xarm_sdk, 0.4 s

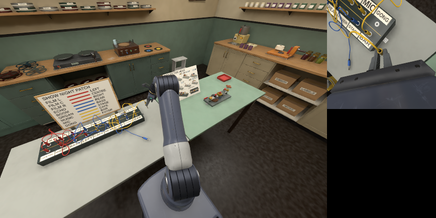R 661 -125 143, 17 42 -89, 83 -55 -10, 12. Base. Head -31 45. Camera 11 110 762, 60 -37 -71, -52 -85 0
arm.set_servo_cartesian([660.8, -124.6, 143.3, -173.9, -26.1, 53.9])
arm.set_gripper_position(93)
base.move(0.0, 0.0, 0.0)
head.move(-31.4, 45.1)

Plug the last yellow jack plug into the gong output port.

arm.set_servo_cartesian([710.8, -48.6, 142.1, -178.6, -38.3, 64.5])
arm.set_gripper_position(4)
